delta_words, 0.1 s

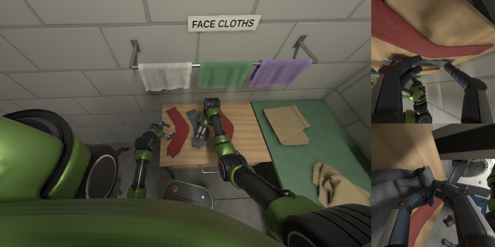R 85 769 334, -35 60 -72, -26 -80 -54, 0, tips 0 -8 144, 12 5 147, -12 7 147. L -99 754 383, 57 72 39, -44 -13 89, 44, tips 0 31 145, 12 -30 146, -12 -30 146. Base. Head 14 60. Camera 1637, 0 87 50, 100 0 0

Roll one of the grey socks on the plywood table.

R down 1 tipnear 1t500524486i500478488m500478488 L near 8 tipaway 2 tipleft 2 open 1t500501500i500500501m500500500 B500500500
